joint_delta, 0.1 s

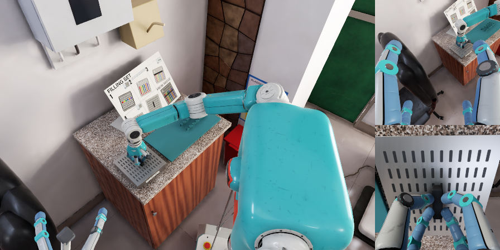R joints 59 25 -53 60 60 -87 27, 554 -174 819, 0 0 -100, 98 21 0, 20, tips 0 -16 122, 17 0 122, 0 17 123, -16 0 122. L joints 47 78 5 102 -64 82 -78, 441 330 1300, 47 -71 -52, -62 -69 38, 126, tips 0 73 123, 73 0 123, 0 -73 123, -73 0 123. Torso joints 470. Base. Camera 202 442 1792, 13 -66 -74, -98 -21 1

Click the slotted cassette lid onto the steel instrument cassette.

R499497499493499503497485t500520488i472500480m500470479r529500480 L501500499499500500500500 B500500500
